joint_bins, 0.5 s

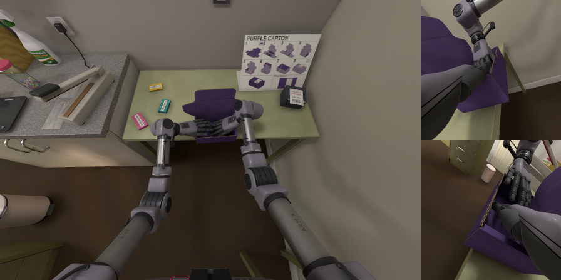R joints 42 -8 54 27 -94 -82, 587 -104 778, -3 -6 -100, 0 100 -6, 29, tips 56 104 74, 30 143 97, 5 153 102, -20 145 97, -44 123 85. L joints 25 -4 79 47 -85 -61, 562 74 793, 2 -31 -95, -37 88 -30, 28, tips 53 -104 75, 30 -140 101, 5 -153 102, -20 -145 97, -44 -122 86. Torso joints 421. Base. Head 0 66. Camera 221 0 1511, 41 0 -91, 0 -100 0

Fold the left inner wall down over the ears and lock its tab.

117 128 148 127 119 132 38 128 128 128 128 128 128 128 128 128 128 128 128 128 128 128 120 126 140 126 125 131 74 129 128 128 128 128 128 128 128 128 128 128 128 128 128 128 128 136 128 129 128 128
